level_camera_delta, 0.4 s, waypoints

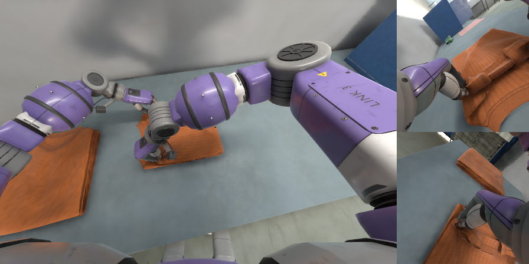R -156 479 146, 14 99 3, -97 14 -21, 0, tips 12 39 125, 21 48 125, 2 53 127, -12 48 122. L -200 479 352, 17 98 3, -96 18 -20, 0, tips 14 -35 125, 21 -51 125, 5 -50 126, -12 -47 122. Base. Head 0 62. Camera 1323, 0 88 47, 100 0 0

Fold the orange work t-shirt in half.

R500498500500500502500t509545473i497475486m503483490r500499500 L500498500499500503499t507456476i497525487m500516491r500500500 B500500500 E500500
